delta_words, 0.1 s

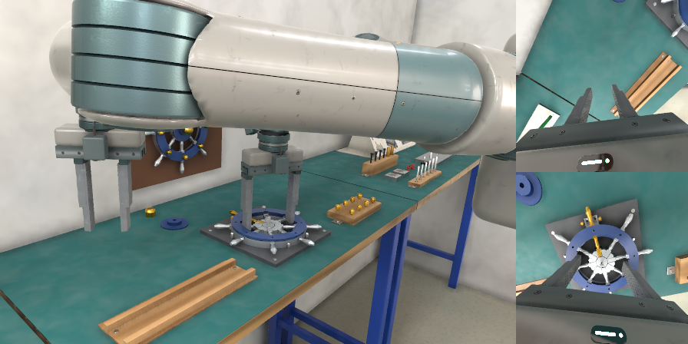R 41 369 844, 0 100 0, 89 0 45, 100. L -244 294 634, 0 100 0, 100 0 8, 48. Base. Camera 1186, 1 29 96, 100 -4 0

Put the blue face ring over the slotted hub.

R down 2 open 28 L right 0 B500500500
